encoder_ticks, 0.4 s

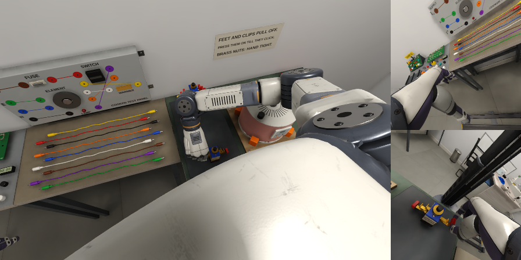R joints 40 47 -74 100 88 -89 -114, 322 -207 856, 0 0 -100, -95 30 0, 5, tips 15 34 124, 16 62 125, 6 45 62, -10 42 56, -22 41 51. L joints 45 97 -99 133 -2 -36 91, 319 379 932, 0 0 -100, -100 0 0, 96, tips 15 12 123, 21 -106 124, 4 -106 125, -13 -107 122, -28 -104 102. Torso joints 832. Base. Head -34 60. Camera 105 -37 1526, 41 -28 -87, -56 -83 0
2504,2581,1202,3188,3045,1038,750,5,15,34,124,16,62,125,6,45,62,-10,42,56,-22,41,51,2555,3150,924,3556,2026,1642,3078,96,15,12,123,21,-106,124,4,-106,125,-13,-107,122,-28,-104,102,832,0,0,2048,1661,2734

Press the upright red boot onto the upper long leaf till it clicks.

2499,2579,1204,3177,3048,1045,742,0,17,52,117,18,46,119,6,45,62,-10,41,57,-21,41,51,2555,3150,924,3556,2027,1641,3078,96,15,12,123,21,-106,124,4,-106,125,-13,-107,122,-28,-104,102,832,0,0,2048,1659,2733
